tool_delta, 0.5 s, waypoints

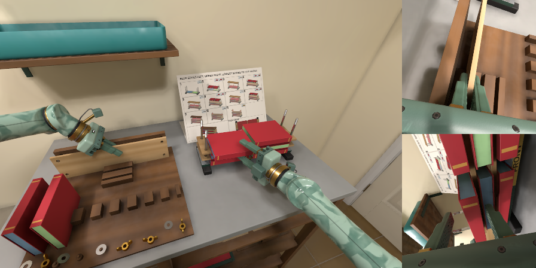R 143 400 437, -57 5 82, 1 100 -5, 56. L -301 427 461, 61 77 17, 29 -2 -96, 8. Base. Head 18 37. Camera 511, 0 60 80, 100 0 0

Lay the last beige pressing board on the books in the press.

R473489476500516500500 L528511466517500514492 B500500500 E501500
